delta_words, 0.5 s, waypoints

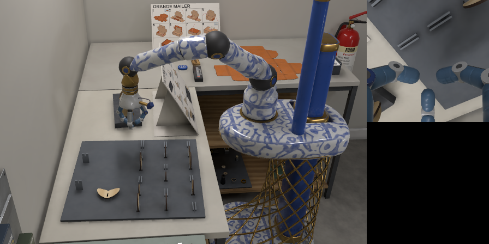R -195 901 1415, -1 100 0, -86 -1 -50, 24, tips 0 -20 133, 17 10 133, -17 10 133. Base. Camera 1030, 0 53 85, 100 -1 0

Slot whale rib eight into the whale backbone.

R right 35 down 28 near 122 cw 28 close 1t500500500i500500500m500500500
